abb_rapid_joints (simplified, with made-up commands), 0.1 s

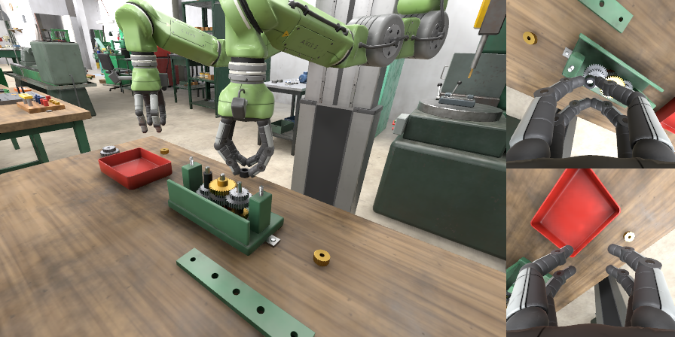R joints 18 -23 80 52 125 140 -119, 455 -322 975, -1 0 -100, -69 -72 1, 50, tips 18 -33 147, 18 34 147, -18 33 146, -18 -32 146. L joints -20 -11 83 31 134 129 -87, 501 47 979, 0 0 -100, 49 -87 0, 12, tips 18 13 146, 18 -16 147, -18 -5 143, -18 6 143. Torso joints 794. Base. Camera 832 311 1176, -72 -54 -44, -61 79 3
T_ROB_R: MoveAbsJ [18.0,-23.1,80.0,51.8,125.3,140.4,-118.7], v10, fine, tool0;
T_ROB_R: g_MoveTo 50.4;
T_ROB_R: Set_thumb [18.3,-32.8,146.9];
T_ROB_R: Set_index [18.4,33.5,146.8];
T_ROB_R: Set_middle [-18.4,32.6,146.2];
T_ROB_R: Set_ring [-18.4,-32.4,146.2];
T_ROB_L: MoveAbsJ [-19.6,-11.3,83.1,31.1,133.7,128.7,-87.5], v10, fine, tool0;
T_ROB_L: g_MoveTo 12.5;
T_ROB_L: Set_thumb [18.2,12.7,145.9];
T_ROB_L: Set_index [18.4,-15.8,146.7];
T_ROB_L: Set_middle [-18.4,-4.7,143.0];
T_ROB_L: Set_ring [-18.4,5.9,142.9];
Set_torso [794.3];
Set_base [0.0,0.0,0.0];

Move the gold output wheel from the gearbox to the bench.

T_ROB_R: MoveAbsJ [11.0,-16.6,74.9,51.4,125.0,141.6,-105.4], v400, fine, tool0;
T_ROB_R: g_MoveTo 50.5;
T_ROB_R: Set_thumb [18.3,-32.8,146.1];
T_ROB_R: Set_index [18.4,33.8,146.0];
T_ROB_R: Set_middle [-18.4,32.5,146.3];
T_ROB_R: Set_ring [-18.4,-32.5,146.3];
T_ROB_L: MoveAbsJ [-13.4,-9.4,82.4,30.3,133.3,129.6,-87.2], v300, fine, tool0;
T_ROB_L: g_MoveTo 0.0;
T_ROB_L: Set_thumb [18.3,-3.3,138.0];
T_ROB_L: Set_index [18.4,10.1,134.4];
T_ROB_L: Set_middle [-18.4,11.3,134.1];
T_ROB_L: Set_ring [-18.4,-9.4,134.9];
